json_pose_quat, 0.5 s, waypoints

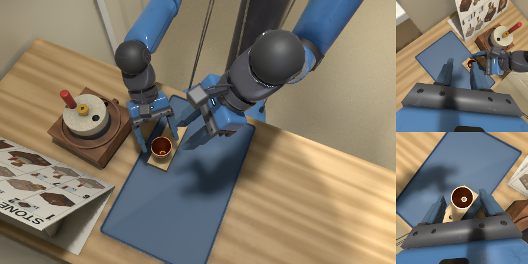R 506 21 113, 32 50 -81, 84 -54 0, 76. L 518 114 305, 46 -36 -81, -61 -79 0, 40. Base. Camera 703 234 805, -36 -19 -91, -56 82 5
{"right": {"position": [0.506, 0.021, 0.113], "rotation": [0.151, -0.834, -0.454, -0.273], "gripper": 0.076}, "left": {"position": [0.518, 0.114, 0.305], "rotation": [0.100, 0.901, -0.306, 0.291], "gripper": 0.040}, "base": [0.000, 0.000, 0.000]}

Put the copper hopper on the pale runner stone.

{"right": {"position": [0.511, 0.030, 0.082], "rotation": [0.147, -0.835, -0.456, -0.272], "gripper": 0.066}, "left": {"position": [0.519, 0.114, 0.305]}, "base": [0.000, 0.001, 0.000]}
